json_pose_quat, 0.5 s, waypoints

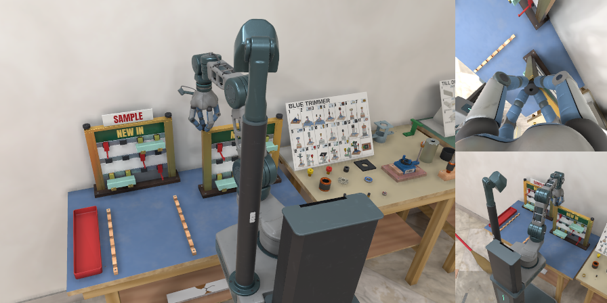R 592 119 346, 1 -1 -100, 18 -98 1, 21, tips 0 -20 157, 21 0 157, 0 20 157, -19 0 157. Base. Camera -700 415 1096, 80 -24 -55, -28 -96 2
{"arm": {"position": [0.592, 0.119, 0.346], "rotation": [0.003, 0.996, 0.091, 0.004], "gripper": 0.021, "thumb": [0.000, -0.020, 0.157], "index": [0.021, 0.000, 0.157], "middle": [0.000, 0.020, 0.157], "ring": [-0.019, 0.000, 0.157]}, "base": [0.000, 0.000, 0.000]}

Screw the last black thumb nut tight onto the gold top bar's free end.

{"arm": {"position": [0.593, 0.120, 0.346], "rotation": [0.002, 0.894, -0.447, 0.001], "gripper": 0.006, "thumb": [0.000, -0.015, 0.154], "index": [0.013, 0.000, 0.153], "middle": [0.000, 0.012, 0.153], "ring": [-0.011, 0.000, 0.153]}}
